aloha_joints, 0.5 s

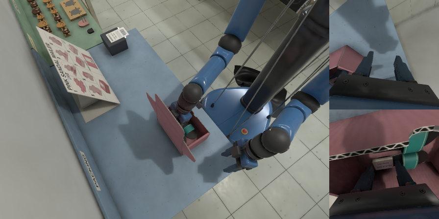R joints -22 25 76 -9 -78 21, 640 -30 833, 41 0 -91, -1 100 0, 54. L joints 8 10 110 10 -95 -42, 563 240 903, 43 -12 -90, 57 80 16, 53. Torso joints 667. Base. Camera 821 230 1657, -21 -38 -90, -84 54 -3
[0.131, 0.167, 1.917, 0.177, -1.657, -0.734, 0.57, -0.379, 0.429, 1.323, -0.157, -1.358, 0.373, 0.57, 0.667, 0.000, 0.000, 0.000]

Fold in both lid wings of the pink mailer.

[0.194, 0.255, 1.846, 0.354, -1.728, -0.887, 0.57, -0.375, 0.450, 1.408, -0.140, -1.498, 0.351, 0.72, 0.667, 0.000, 0.000, 0.000]
